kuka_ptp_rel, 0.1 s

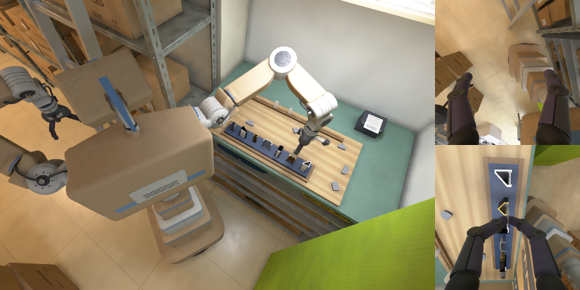R joints 170 63 29 98 68 25 -31, -173 -613 161, -1 3 -100, -46 89 4, 0, tips 0 -6 145, 0 7 146. L joints 132 39 -105 121 -84 34 -100, 317 258 255, 0 0 -100, 0 -100 0, 126, tips 0 75 146, 0 -74 147. Torso joints 541. Base. Camera -431 -65 979, 47 -24 -85, -45 -89 0

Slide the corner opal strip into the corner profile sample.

R: PTP_REL {A1 -1.39, A2 1.33, A3 0.07, A4 0.09, A5 1.48, A6 -1.26, A7 0.30}
L: PTP_REL {A1 -0.10, A2 0.00, A3 -0.03, A4 0.05, A5 0.07, A6 -0.11, A7 0.06}
